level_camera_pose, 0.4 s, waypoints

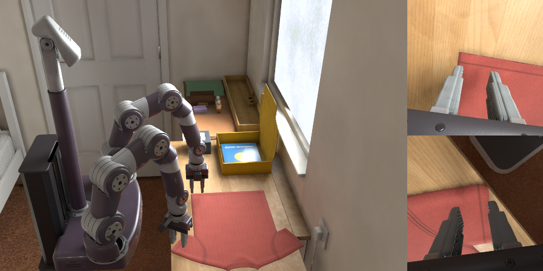R -91 1164 1164, 0 100 0, -91 0 42, 35. L -27 1163 1477, 0 100 0, 100 0 7, 34. Base. Camera 1209, 0 51 86, 100 0 0
R477791541500600500409500542035 L493791619500600500600500507034 B500500500

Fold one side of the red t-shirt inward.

R478798541500600500412500547035 L491798619
